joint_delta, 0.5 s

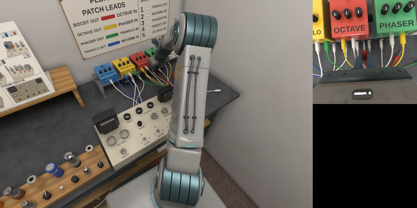R joints 39 38 16 91 9 30 -39, 652 -258 101, 44 3 -90, 6 -100 -1, 13. Torso joints 518. Base. Head -30 50. Camera -9 111 665, 56 -32 -76, -50 -87 0

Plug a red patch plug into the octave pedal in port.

R493512500478500503504487 B500500500
